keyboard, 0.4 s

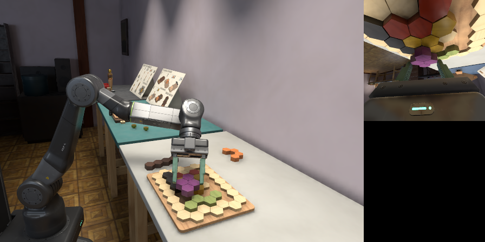R 31 361 602, -3 71 -70, 100 0 -4, 66. Camera 1245, 1 29 96, 100 -3 0

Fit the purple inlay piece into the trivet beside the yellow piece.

> a2 f2 s7 e2 x10
